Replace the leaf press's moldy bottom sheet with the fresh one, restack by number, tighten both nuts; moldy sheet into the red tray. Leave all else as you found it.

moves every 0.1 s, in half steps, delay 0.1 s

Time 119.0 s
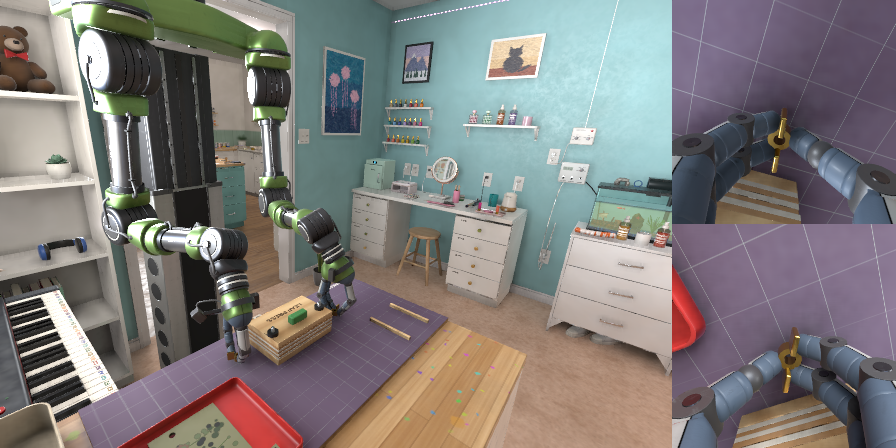C517 R454618397500600500445500584005t500490645i512515647m488509646e369566453 L505618443500600500589500455006t500512645i512489646m488488646e449567527

R498430502 L498430502
R498428502 L498428502
R500432502 L498432500
R505446503502498500500 L495448495
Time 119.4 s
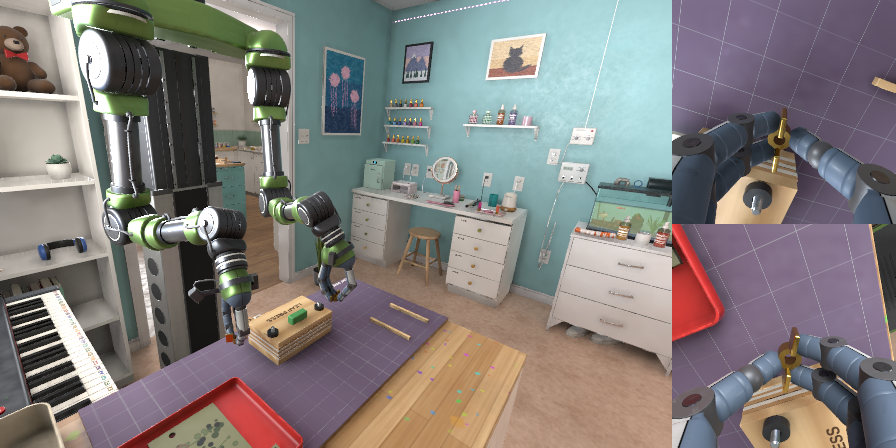C517 R454606397500600500445500584005t500490645i512515647m488509646e369566453 L505606443500600499589500455006t500512645i512489646m488488646e449566526

R515462506502498502500 L488464490500502500500
R528480510502496502500 L478480477500504500500
R543490516503496504500 L471490468500506502500
R553498518505494503500 L463496459500506502500
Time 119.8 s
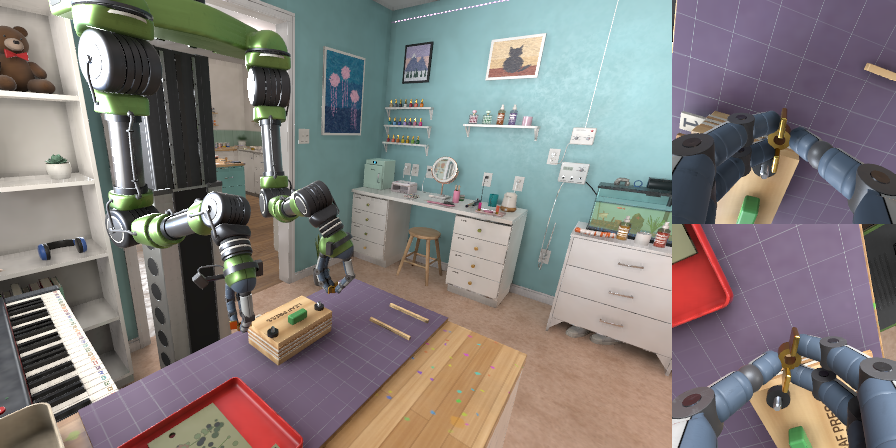C517 R457600398500600501444499583005t500490645i512515647m488509646e373567451 L503600440500600500589500454006t500512645i512489646m488488646e450566524

R560498519505494505500 L461498456498508502500
R558498519505494503500 L463498459498508502500
R551498518505494503500 L471500468498506502500
R539500514 L481500481
